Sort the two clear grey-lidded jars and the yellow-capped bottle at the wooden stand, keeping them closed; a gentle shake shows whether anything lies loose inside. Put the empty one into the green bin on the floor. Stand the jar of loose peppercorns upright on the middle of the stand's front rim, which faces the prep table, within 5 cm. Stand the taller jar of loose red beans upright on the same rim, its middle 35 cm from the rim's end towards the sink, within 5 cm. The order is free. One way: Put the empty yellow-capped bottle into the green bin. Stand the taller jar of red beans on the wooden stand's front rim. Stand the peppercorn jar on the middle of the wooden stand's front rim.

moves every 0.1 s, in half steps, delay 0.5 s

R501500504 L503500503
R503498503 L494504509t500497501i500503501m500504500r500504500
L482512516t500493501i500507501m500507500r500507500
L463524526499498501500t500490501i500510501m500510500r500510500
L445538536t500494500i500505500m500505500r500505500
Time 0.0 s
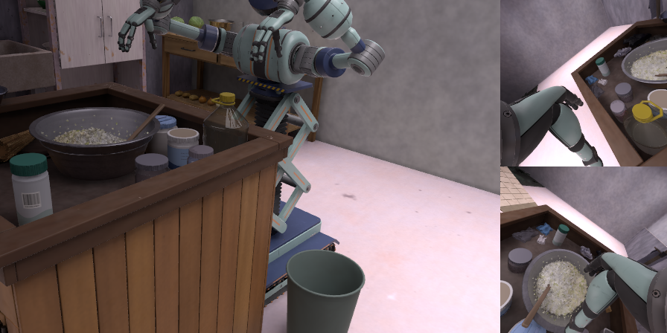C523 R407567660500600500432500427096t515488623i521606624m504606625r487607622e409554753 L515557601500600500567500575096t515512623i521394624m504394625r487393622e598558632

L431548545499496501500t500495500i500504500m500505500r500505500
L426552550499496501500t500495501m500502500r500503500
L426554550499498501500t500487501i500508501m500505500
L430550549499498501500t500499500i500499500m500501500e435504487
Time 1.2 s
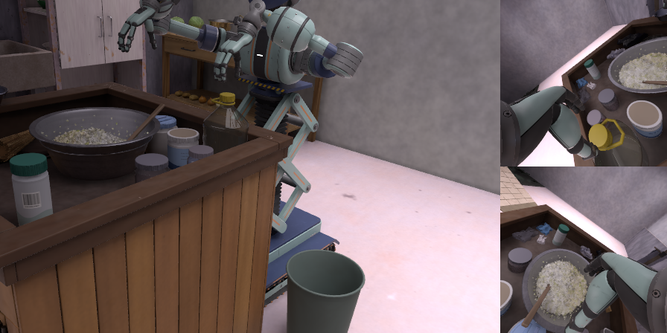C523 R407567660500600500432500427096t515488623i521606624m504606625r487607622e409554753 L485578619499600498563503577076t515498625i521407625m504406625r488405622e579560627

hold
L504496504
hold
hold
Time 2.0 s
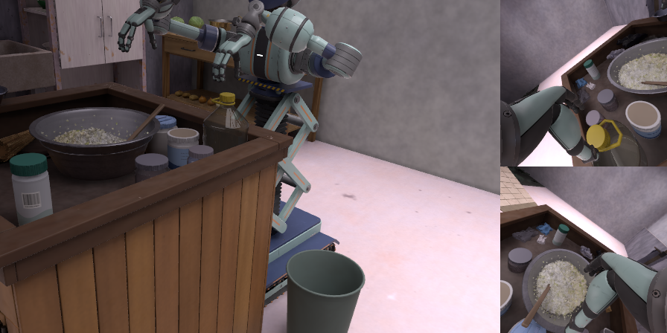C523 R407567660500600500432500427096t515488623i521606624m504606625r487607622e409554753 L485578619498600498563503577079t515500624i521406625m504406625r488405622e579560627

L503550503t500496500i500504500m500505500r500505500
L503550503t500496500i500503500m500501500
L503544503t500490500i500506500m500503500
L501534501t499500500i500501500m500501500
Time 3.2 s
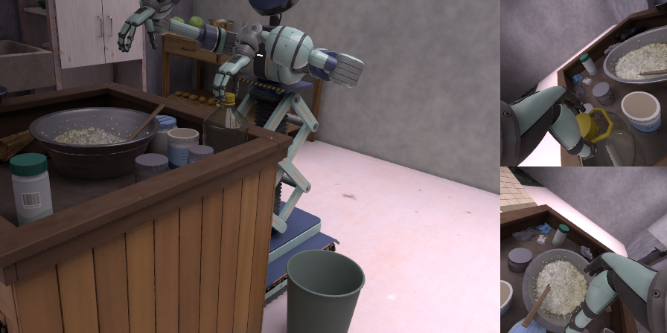C523 R407567660500600500432500427096t515488623i521606624m504606625r487607622e409554753 L485594619498600498563503577064t515493624i521414625m504413625r488412622e582568626

Lt500495500i500505500m500505500r500505500
Lt500496500i500505500m500505500r500505500
Lt500496500i500505500m500505500r500505500
Lt500496500i500505500m500505500r500505500
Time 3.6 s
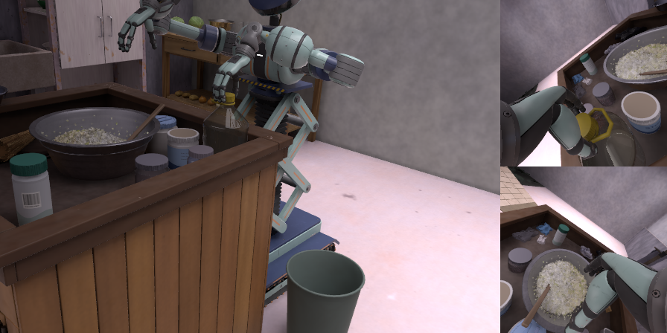C523 R407567660500600500432500427096t515488623i521606624m504606625r487607622e409554753 L485594619498600498563503577062t515491624i521415625m504414625r488414622e582568626

Lt500496500i500505500m500505500r500505500
Lt500496500i500505500m500501500r500505500
Lt500501500i500502500r500505500
Lt501488498i500506499m500504499r500504500
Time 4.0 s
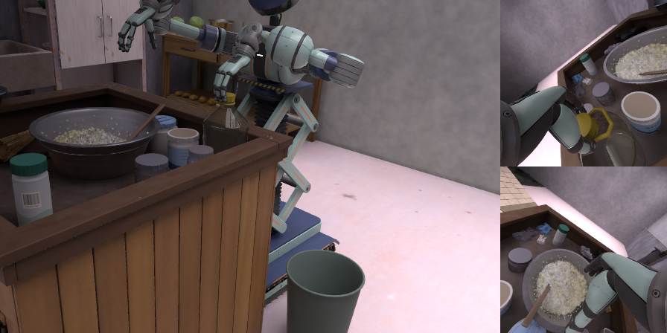C523 R407567660500600500432500427096t515488623i521606624m504606625r487607622e409554753 L485594619498600498563503577048t515485624i521422625m504421625r488421622e582568626

Lt502475494i500512497m500508498
Lt503465490i499518495m500511497
Li499518495
L499492501t502467490i499520495m500513497r500502500
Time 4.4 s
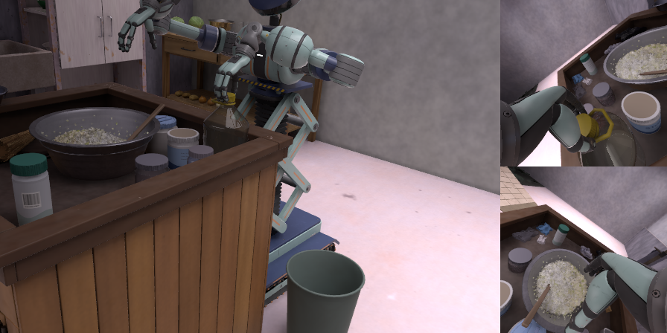C523 R407567660500600500432500427096t515488623i521606624m504606625r487607622e409554753 L485594619498600497563503577044t515484625i521426626m504424626r488427622e582568626

L494480497e479488499
L490460493
L487440490
L489420492m501513496r500506498
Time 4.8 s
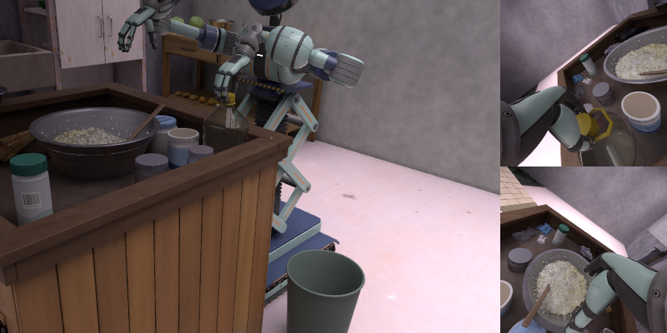C523 R407567660500600500432500427096t515488623i521606624m504606625r487607622e409554753 L485594619498600497563503577040t516481624i521426625m504424625r488430622e582568626

L496406496
L499398501
L500396503t500468490i499514496r501505499
L501396501e461452512
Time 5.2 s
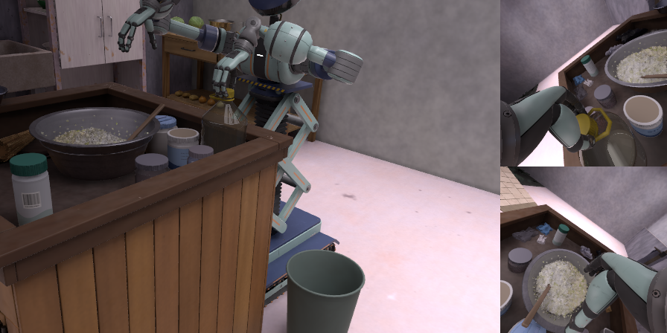C523 R407567660500600500432500427096t515488623i521606624m504606625r487607622e409554753 L483587617498600498563503577039t516480624i521428625m503425626r488430622e579564626

L503398503e461450515
L501402504e459454516
L501410504e458458517
L501426501
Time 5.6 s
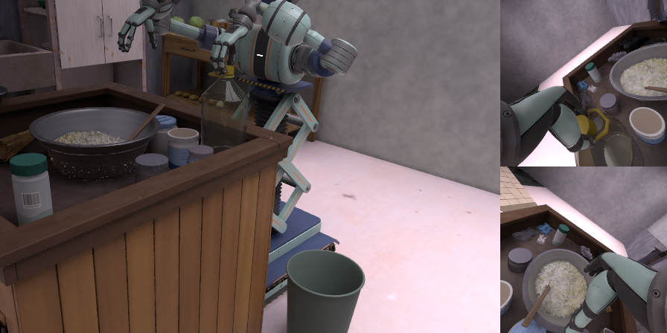C523 R407567660500600500432500427096t515488623i521606624m504606625r487607622e409554753 L482566617498600498563503577037t517480624i521431625m503425625r487431621e573555628

L501448501t498468490r502506499
L503488503
L503542503
L503538503
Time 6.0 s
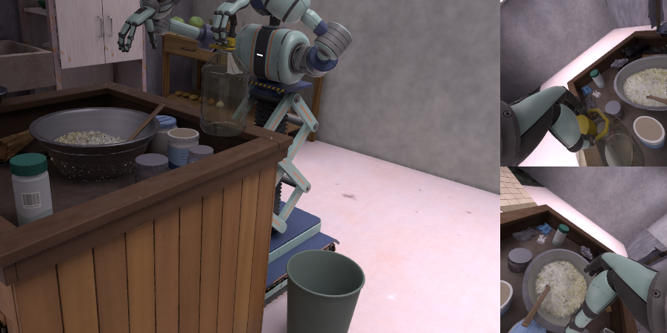C523 R407567660500600500432500427096t515488623i521606624m504606625r487607622e409554753 L482548617498600498563503577037t517480624i521431625m503425625r487431621e569546631

L503478500
L501462504
L500518508
L501552504
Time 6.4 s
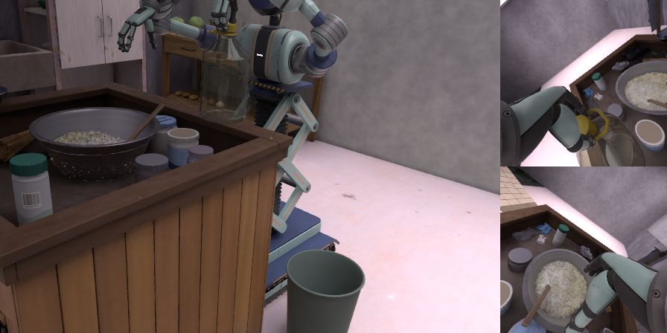C523 R407567660500600500432500427096t515488623i521606624m504606625r487607622e409554753 L482541617498600498563503577037t516480624i521431625m503425625r487431622e566541633

L504534499
hold
hold
Lt498468490m501513496r501507498
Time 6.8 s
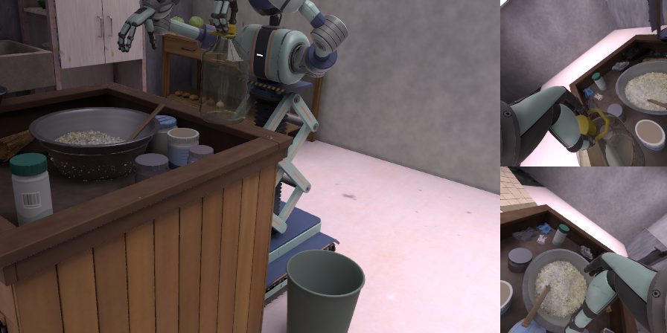C523 R407567660500600500432500427096t515488623i521606624m504606625r487607622e409554753 L482541617498600498563503577037t516480624i521431625m503425625r487431622e566541633

L503498503
hold
L504500499
hold
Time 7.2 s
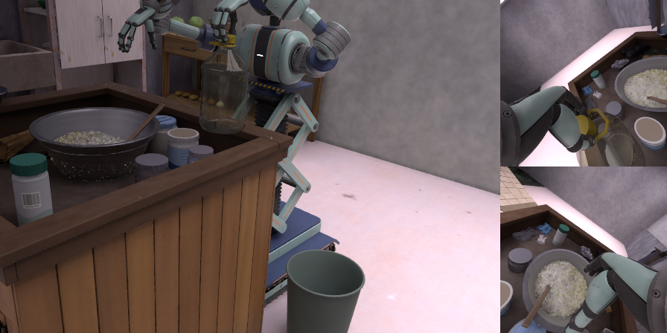C523 R407567660500600500432500427096t515488623i521606624m504606625r487607622e409554753 L482548617498600498563503577037t516480624i521431625m503425625r487431622e568545631

L501498504
hold
hold
hold
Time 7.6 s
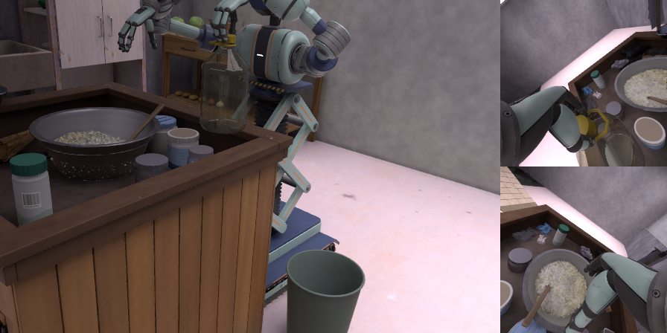C523 R407567660500600500432500427096t515488623i521606624m504606625r487607622e409554753 L482548616498600498563503577037t516480624i521431625m504425625r487431622e568546631

Lt497468490m501513496
L503498503
hold
hold
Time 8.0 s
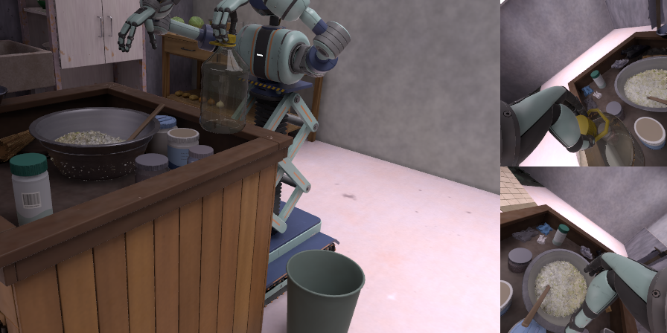C523 R407567660500600500432500427096t515488623i521606624m504606625r487607622e409554753 L482548616498600498563503577037t516480624i521431625m504425625r487431622e568546631

R501498504 L504498501
R493498516500502500500 L517498494500496500500e500502500
R483498531499506501500 L534498486500494500500e513504498
R471498553499512501500 L559496474499490501500e530512495
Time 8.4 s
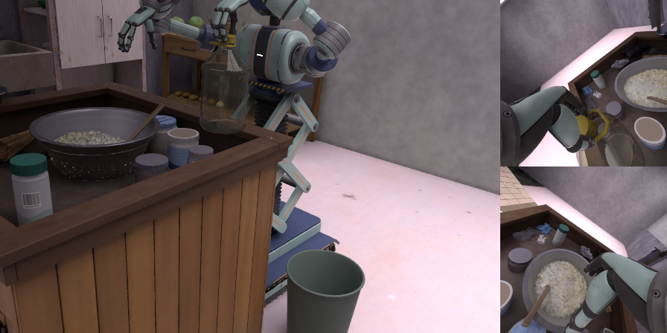C523 R407567660500600500432500427096t515488623i521606624m504606625r487607622e409554753 L482548616498600498563503577037t514480624i521432625m504425625r487430622e568546631

R462498567499514501500 L582496462499486501500e544518495
R457498573499514501500 L604496451500482500500e555522498
R455498574499514501500 L617496444501480499500e562524502
R454498573499516501500 L621498439500480500500e562524505
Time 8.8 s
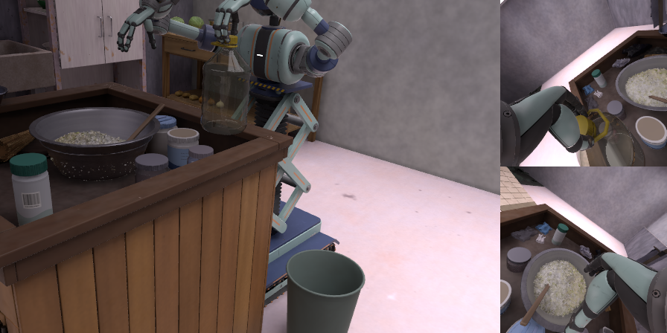C523 R406567662500600500431500427096t515488623i521606624m504606625r487607622e409554754 L484548615498600498562503578037t514480624i521432625m504425625r487430622e570546631

R454498573499516501500 L622498438500480500500e558524506
R457498573499516501500 L621498439499478499500t500468490i499512497e548520508
R455498574499516501500 L620500441499478499500e544520509
R455500574501516501500 L620512444500478500500e547526512
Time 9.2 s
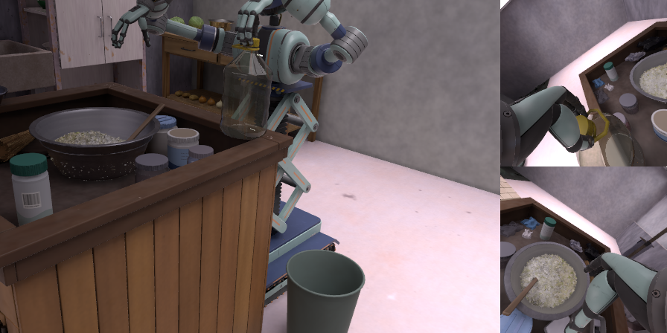C523 R396567677498600498423498436096t515488623i521606624m504606625r487607622e403556768 L506548604498600498551503586037t514480624i521432625m504425625r487430622e587550631

R454498573501514501500 L617526449500476500500
R455498571499514501500 L613552459500476500500
R454498573497516503500 L603576472500476500500
R455498574500516503500 L585596488500476500500
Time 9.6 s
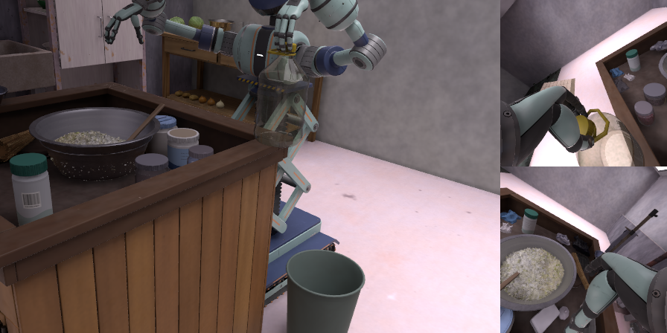C523 R387567691497600497417496444096t515488623i521606624m504606625r487607622e401558779 L529548592499600497539503592037t514480624i521432625m504425625r487430622e599554633

R455498574500516503500 L569610501499478499500
R454498573499514501500 L558620509500480500500
R454498573499514501500 L551624516500480500500
R454498573500516503500 L547624524500480500500
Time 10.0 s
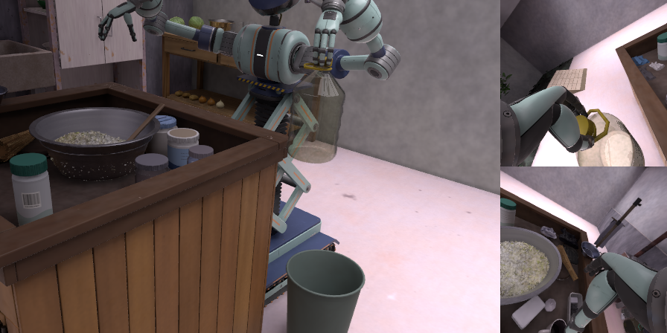C523 R376567706496600497411495454096t515488623i521606624m504606625r487607622e400560791 L554557581499600497522503598037t514480624i521432625m504425625r487430622e613562638

R454498573500516503500e499504504 L543624528500482500500t501468490r502508497e537526542
R454498573499516501500e504508521 L539624535501482501500e530524541
R454500573499516501500 L533622541501482501500
R455498574500514503500 L530620549500484500500
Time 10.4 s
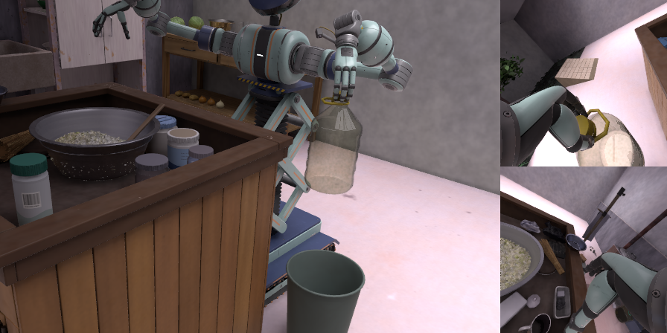C523 R366567722494600497407493465096t515488623i521606624m504606625r487607622e401562803 L568581581500600497505503600037t514480624i521432625m504425625r487430622e629574648

R458500568500514503500 L526618556500486500500r502506498
R467500554500512503500 L523616562500486500500e510506521
R476498538500508503500 L519616566500488500500
R490498521 L516614569501488501500
